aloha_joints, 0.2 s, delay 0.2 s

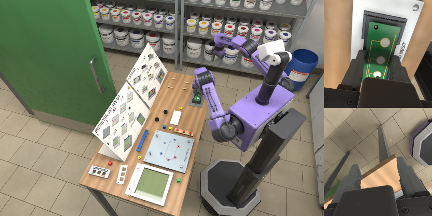R joints 125 -9 -25 69 50 -74 82, 613 -318 132, 0 0 -100, -99 -10 0, 62. L joints 121 -17 30 74 -8 -57 4, 515 -37 37, 0 0 -100, -84 -55 0, 43. Torso joints 791. Base. Camera -258 855 1321, 51 -36 -78, -62 -78 -4
[2.111, -0.298, 0.521, 1.298, -0.136, -1.000, 0.068, 0.45, 2.184, -0.158, -0.442, 1.211, 0.871, -1.295, 1.437, 0.66, 0.791, 0.000, 0.000, 0.000]

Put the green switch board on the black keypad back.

[2.073, -0.269, 0.551, 1.293, -0.215, -1.000, 0.110, 0.36, 2.185, -0.158, -0.442, 1.210, 0.871, -1.297, 1.439, 0.66, 0.790, 0.000, 0.000, 0.000]
